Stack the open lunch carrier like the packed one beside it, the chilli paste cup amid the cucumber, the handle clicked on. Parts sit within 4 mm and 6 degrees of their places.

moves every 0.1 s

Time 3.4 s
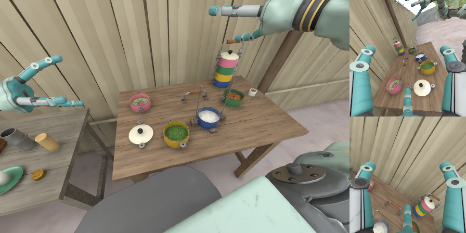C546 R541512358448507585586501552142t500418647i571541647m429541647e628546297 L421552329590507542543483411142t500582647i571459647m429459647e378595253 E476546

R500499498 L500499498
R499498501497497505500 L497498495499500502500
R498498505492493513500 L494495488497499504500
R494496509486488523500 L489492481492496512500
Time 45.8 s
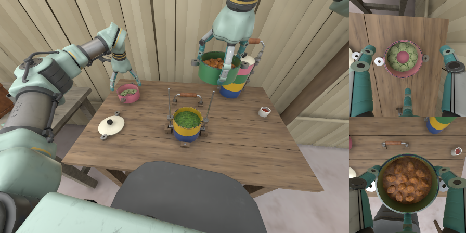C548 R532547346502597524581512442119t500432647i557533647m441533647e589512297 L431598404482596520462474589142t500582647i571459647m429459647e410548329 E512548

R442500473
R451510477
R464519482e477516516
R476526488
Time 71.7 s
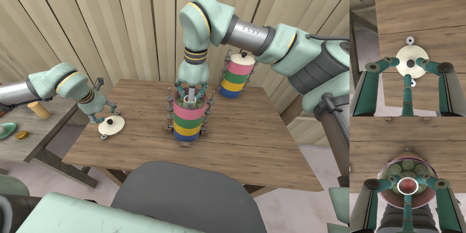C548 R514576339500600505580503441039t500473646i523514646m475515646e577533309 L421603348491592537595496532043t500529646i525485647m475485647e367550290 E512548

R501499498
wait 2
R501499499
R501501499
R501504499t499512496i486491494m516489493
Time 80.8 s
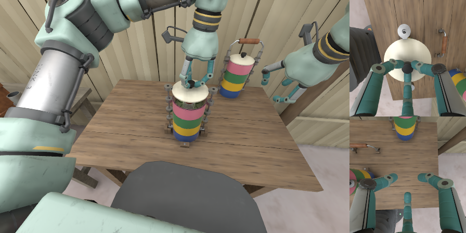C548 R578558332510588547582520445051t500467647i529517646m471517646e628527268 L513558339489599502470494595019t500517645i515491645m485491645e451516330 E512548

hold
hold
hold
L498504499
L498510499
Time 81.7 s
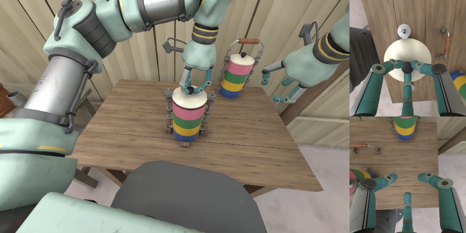C548 R578558332510588547582520445051t500467647i529517646m471517646e628527268 L513565339489599502470494595019t500517645i515491645m485491645e451521332 E512548

Lt500494497i492505496m508505496
Lt500501500i501500500m499500500
L499499499t500502500i502499500m498499500
Lt500503500i503498500m498498500
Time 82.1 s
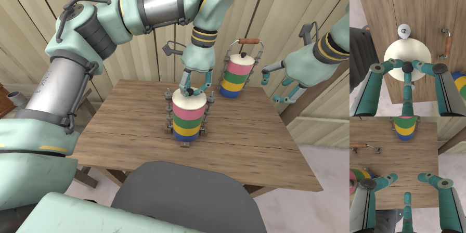C548 R578558332510588547582520445051t500467647i529517646m471517646e628527269 L513566339489599502470494595023t500519646i517490646m483490646e451522333 E512548

Lt500503500i503498500m497498500
Lt500507500i506496500m494496500
Lt500506501
Lt500505501i504498501m495498501
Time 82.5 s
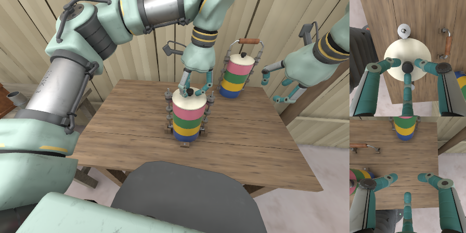C548 R578558332510588547582520445051t500467647i529517646m471517646e628527269 L513566339489599502470494595036t500526646i523487646m478487646e451522333 E512548

Li502499501m497499501
hold
Lt500501500
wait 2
L499491499
L499483499t500504500i504498500m496498500
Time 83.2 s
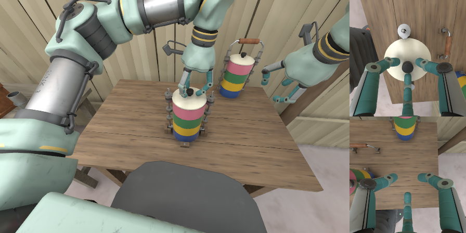C548 R578558332510588547582520445051t500467647i529517646m471517646e628527269 L513566339489599502470494595040t500528646i524486647m476486647e451522332 E512548

L499473502t500510500i508495500m491495500
L499471507501501499500t500509500i508495500m492495500
L500475517502502498500
L501484527504504497500
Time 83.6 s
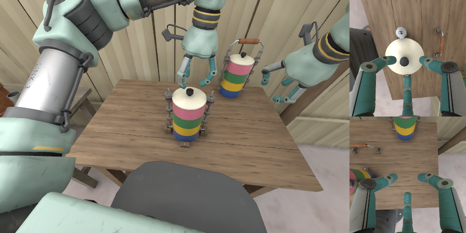C548 R578558332510588547582520445051t500467647i529517646m471517646e628527269 L513557341490599503471494596058t500537647i531482647m468482647e451516330 E512548

L502496541508508495500e501505502
L503508551512512494500
L503521557515515493500
L503531556516516494500
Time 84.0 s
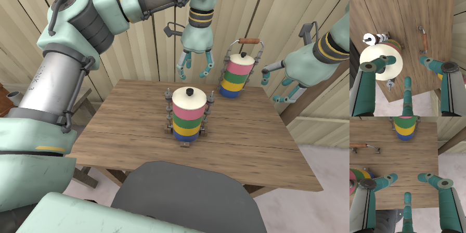C548 R578558332510588547582519445051t500467647i529517646m471517646e628527269 L515560359498599517484483597059t500537647i532481647m467481647e451518331 E512548

L502543551516517496500
L502552544515517499500
L502559536513516501500
L502560528510514503500
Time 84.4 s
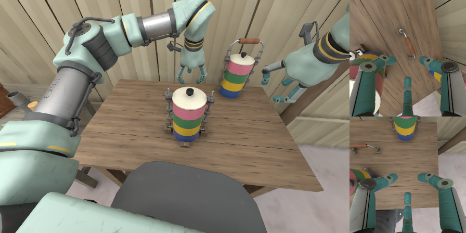C548 R578558332510588547582520445051t500467647i529517646m471517646e628527268 L516577375504595532502468595059t500537647i532481647m467481647e448531335 E512548

L501554520507510503500
L501545514505506502500
L500534509503503501500
L500525505502502500500
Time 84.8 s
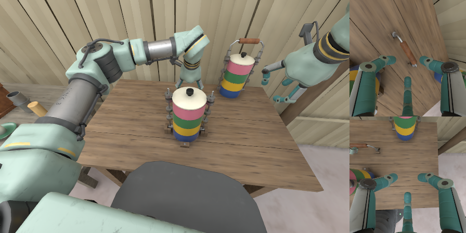C548 R578558332510588547582520445051t500467647i529517646m471517646e628527268 L517592380504593537510463592059t500537647i532481647m467481647e447542337 E512548

L499515503
hold
hold
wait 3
L499505501
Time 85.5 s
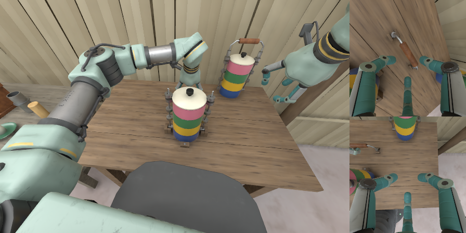C548 R578558332510588547582520445051t500467647i529517646m471517646e628527268 L517595381504593537510463592059t500537647i532481647m467481647e447545337 E512548

L500511504
L500521507
L501525510
L500526510
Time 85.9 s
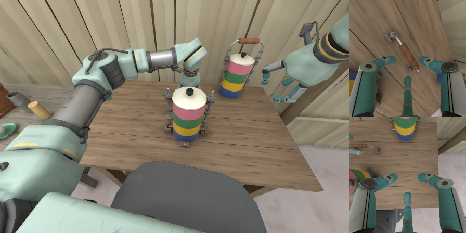C548 R578558332510588547582520445051t500467647i529517646m471517646e628527268 L517601383504593537510463592059t500537647i532481647m467481647e448548337 E512548

L500523509t500496500i496502500m504502500
L500518507t500488500i489506500m511506500
L500513504t500488500i489506500
Lt500488500i489507500m511506500
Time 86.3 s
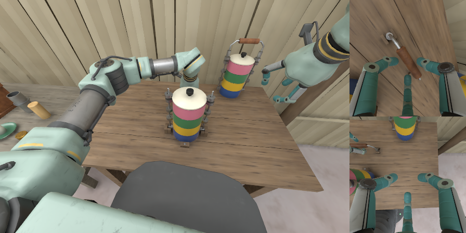C548 R578558332510588547582519445051t500467647i529517646m471517646e628527268 L518607385504593537510463592046t500531647i527484647m473484647e450553337 E512548

L499502500t500488500i489507500m511507500
Lt500488500i489507500m511507500
Lt500496498i494504497m506503497
Lt500487492i483510489m516510489
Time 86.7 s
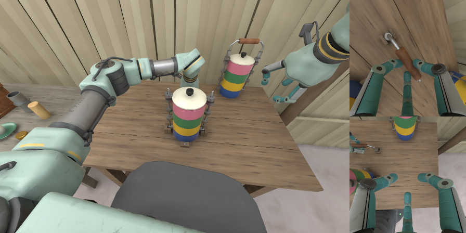C548 R578558332510588547582520446051t500467647i529517646m471517646e628527268 L518608386504593537510462592026t500522648i517489648m483489648e450554338 E512548

Lt500478486i474517479m526516479
Lt500475485i474517478m525517479
Lt500473485i479517482m521517482
L499498499t500474486m518517484
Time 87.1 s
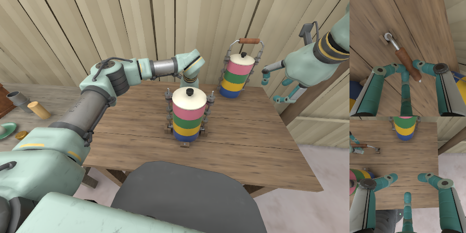C548 R578558332510588547582519445051t500467647i529517646m471517646e628527268 L518609386504593537510463592014t500520645i506490642m494490641e450554337 E512548

Li481518484
L499494499
L499487499
L499475499
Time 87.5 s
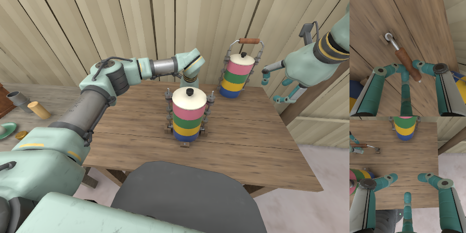C548 R578558332510588547582519445051t500467647i529517646m471517646e628527268 L518608386504593537510463592014t500520645i506489642m494489642e450553337 E512548

L499461499
L499446497e504471499
L498435495
L498427491
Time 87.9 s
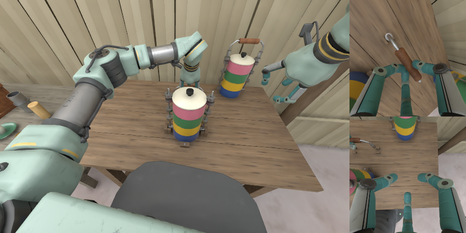C548 R578558332510588547582519445051t500467647i529517646m471517646e628527268 L518593385504593537510462592014t500520645i505489643m494489642e450544337 E512548

L498422488
L497421482
L497422476
L496426467
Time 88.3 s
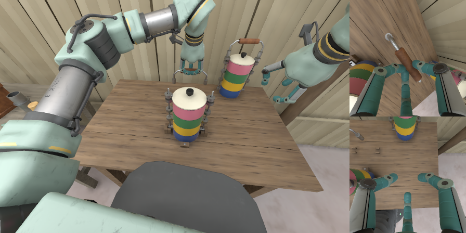C548 R578558332510588547582520445051t500467647i529517646m471517646e628527268 L517568381504593537510462592014t500520645i505489643m494489642e450527334 E512548

L495430460
L494435452
L493440445
L493449441
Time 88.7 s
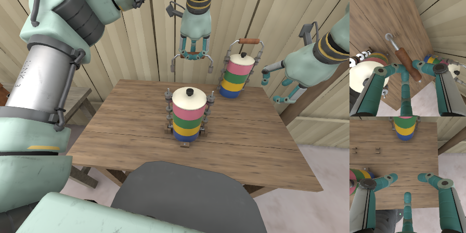C548 R578558332510588547582520445051t500467647i529517646m471517646e628527268 L516546367505593537510462592014t500520645i505489643m494489642e447511328 E512548

L492460439e493472484
L492474441
L493488444
L494500452
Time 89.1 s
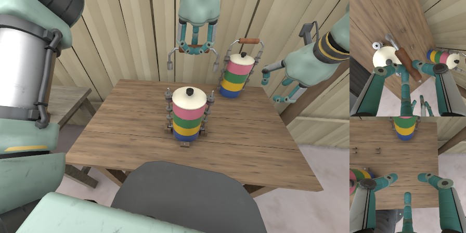C548 R578558332510588547582520446051t500467647i529517646m471517646e628527269 L514536349505593538510462592014t500520645i505489643m494489642e444503323 E512548

L495510462
L496516474
L497518485
L498514493
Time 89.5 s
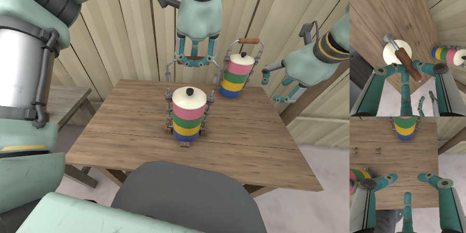C548 R578558332510588547582520446051t500467647i529517646m471517646e628527269 L513540337504593537510462592014t500520645i505489643m494489642e443504324 E512548

hold
L499503499
hold
hold
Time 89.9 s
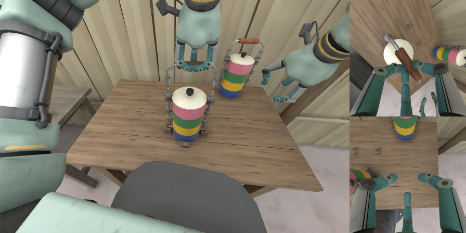C548 R578558332510588547582519445051t500467647i529517646m471517646e628527269 L513542336504593537510463592014t500520645i505489643m494489642e443506325 E512548

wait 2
L498500500499501501500
L498503501497501502500
L499505501497502502500
L499506501497501501500
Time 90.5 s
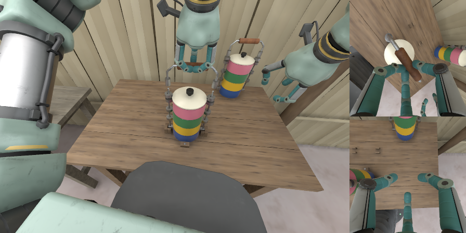C548 R578558332510588547582520445051t500467647i529517646m471517646e628527269 L512543337503594535512465593014t500520645i505489643m494489642e443506325 E512548

L499506500498501501500
L499506500
L498506499
L499506499
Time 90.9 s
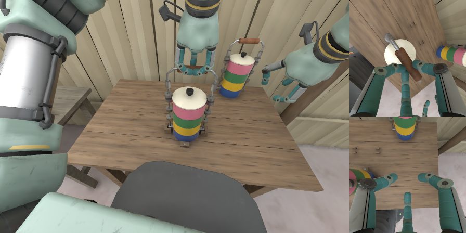C548 R578558332510588547582520445051t500467647i529517646m471517646e628527269 L513546337502594533513467593014t500520645i505489643m494489642e444507326 E512548

L498506499
L499504499
hold
hold
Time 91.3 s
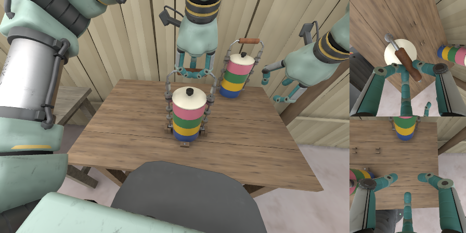C548 R578558332510588547582520445051t500467647i529517646m471517646e628527269 L513548337502594533513467593014t500520645i505489643m494489642e444509327 E512548

hold
L499502499
L499505499t500468480i475522473m526522474
L499509499t500467478i473523470m528523471
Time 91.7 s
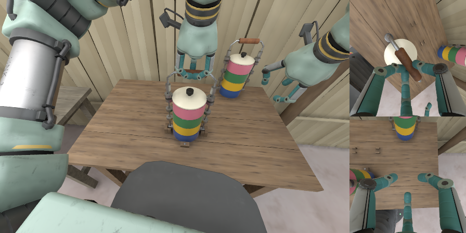C548 R578558332510588547582520445051t500467647i529517646m471517646e628527269 L513549337502594533513467593014t500520645i505489643m494489642e444509327 E512548

L498509499t500466478i473524469m528523470
L498510499
L498509499
L498512499
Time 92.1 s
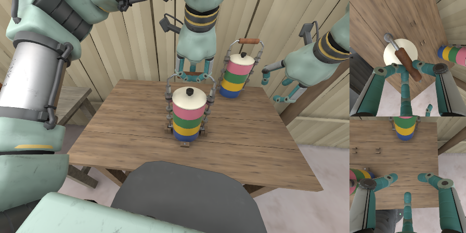C548 R578558332510588547582520446051t500467647i529517646m471517646e628527269 L513551337503594534513466593013t500520645i505489642m495489641e443511328 E512548

L498514500i473523470m527523471
hold
Lm526523472
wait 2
L498510500
L498507500
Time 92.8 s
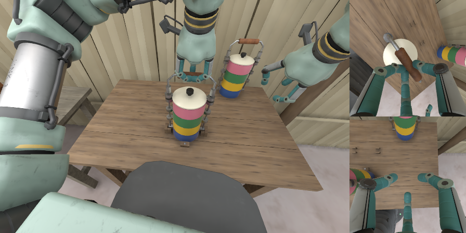C548 R578558332510588547582520446051t500467647i529517646m471517646e628528270 L513551338504594535513465593013t500520645i505490642m495490641e443512329 E512548

L498503500
L498500499
L498497499
L498496499
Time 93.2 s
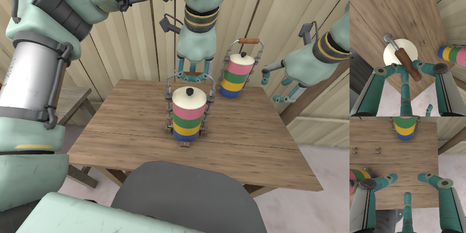C548 R578558332510588547582519445051t500467647i529517646m471517646e628527269 L513551338503594534513466593013t500519645i505489642m495489641e443511328 E512548

L498495499
Li473524470
L498496498m527524471
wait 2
L499498498t500482491i484514487m516513488
L499499498t500501500i499500500m501500500
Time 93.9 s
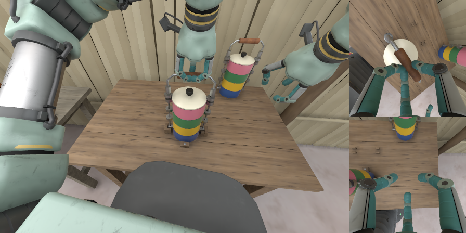C548 R578558332510588547582520445051t500467647i529517646m471517646e628527268 L512551337503594533513467593013t500518645i505488642m495488642e443510327 E512548

Lt500502500i501499500m499499500
L498500498t500503500i502499500m498499500
Lt500502500i503498500m497498500
L498499499t500508500i511496501m490496501
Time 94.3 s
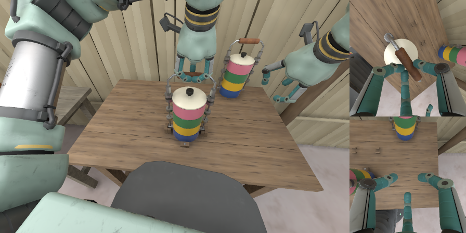C548 R578558332510588547582520446051t500467647i529517646m471517646e628527269 L513551337503594533513467593019t500522645i507487643m492487643e444510328 E512548

L498492497t500519501i521493503m480493503
L498483494t500517501i521494503m479494503
L498472489t500508501i516496502m484496503
L497464486i509499501m491499501e501480489
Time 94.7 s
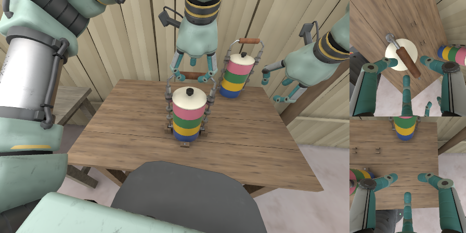C548 R578558332510588547582519445051t500467647i529517646m471517646e628527268 L512548336502594533513467593052t500539646i526482646m475482645e444508326 E512548

L491462485501501498500m495500501
L483466487501501497500
L467473489503501494500
L454479490504501492500i501500500
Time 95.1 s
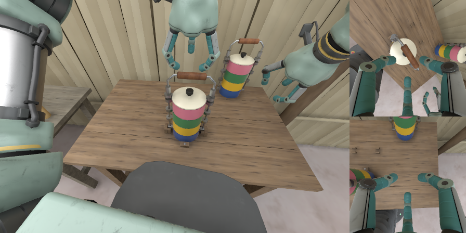C548 R578558332510588547582520446051t500467647i529517646m471517646e628527269 L508535332506594534513465593059t500538647i532481646m468481647e439502322 E512548

L441489491505501491500
L437497492505501492500
L442505493504501494500
L451509495503501497500
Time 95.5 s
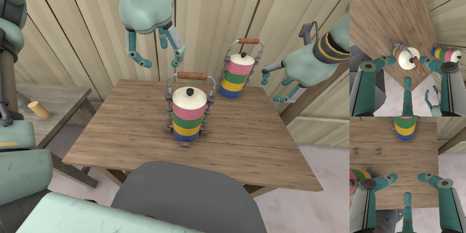C548 R578558332510588547582519446051t500467647i529517646m471517646e628527269 L489533330515591540510459590059t500537647i532481646m468481647e418506320 E512548

L465510496502500499500
L475509497501500500500
L487505497
L494502498
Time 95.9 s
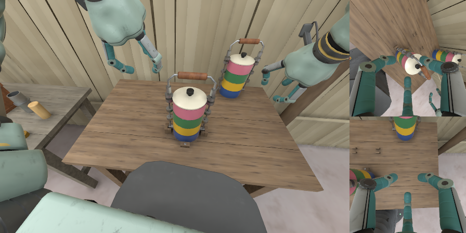C548 R578558332510588547582519446051t500467647i529517646m471517646e628527269 L480536329516590541510457590059t500537647i532481646m468481647e407511317 E512548

hold
hold
hold
hold
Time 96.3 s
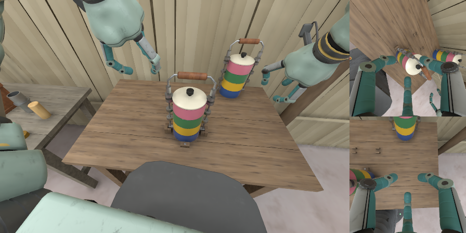C548 R578558332510588547582519445051t500467647i529517646m471517646e628527269 L479537329516590541510457590059t500537647i532481646m468481647e407511317 E512548

hold
L500498499
hold
hold
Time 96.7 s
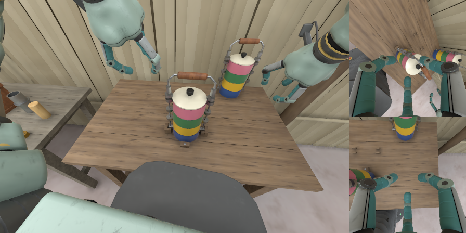C548 R578558332510588547582519445051t500467647i529517646m471517646e628527269 L479537329516590541510457590059t500537647i532481646m468481647e407511317 E512548

hold
hold
hold
hold
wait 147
done
